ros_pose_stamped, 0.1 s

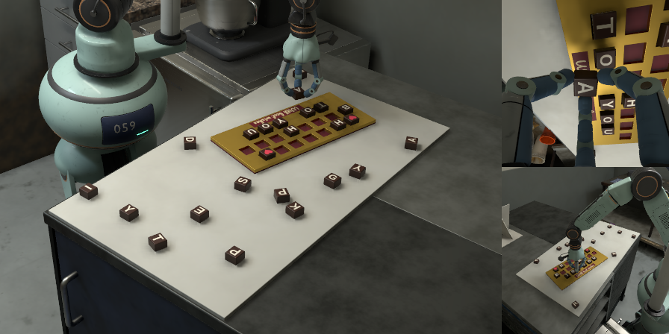R 346 347 1003, -1 0 -100, 84 -54 -1, 30, tips 0 -22 146, 20 12 147, -20 11 146. Base. Camera 1744 -714 1962, -69 46 -56, 54 84 3
pose: {position: {x: 0.3461, y: 0.3469, z: 1.0031}, orientation: {x: -0.877, y: -0.481, z: 0.005, w: 0.004}}
gripper: {position: 0.0298}
thumb: {thumb_x: 0.0000, thumb_y: -0.0225, thumb_z: 0.1463}
index: {index_x: 0.0205, index_y: 0.0122, index_z: 0.1469}
middle: {middle_x: -0.0196, middle_y: 0.0110, middle_z: 0.1462}
base: {forward: 0.0000, left: 0.0000, turn_left: 0.000}

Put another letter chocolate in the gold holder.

pose: {position: {x: 0.4070, y: 0.3465, z: 1.0001}, orientation: {x: -0.853, y: -0.522, z: -0.001, w: 0.001}}
gripper: {position: 0.0147}
thumb: {thumb_x: 0.0000, thumb_y: -0.0175, thumb_z: 0.1443}
index: {index_x: 0.0155, index_y: 0.0073, index_z: 0.1439}
middle: {middle_x: -0.0156, middle_y: 0.0091, middle_z: 0.1442}
base: {forward: -0.0001, left: -0.0002, turn_left: 0.000}
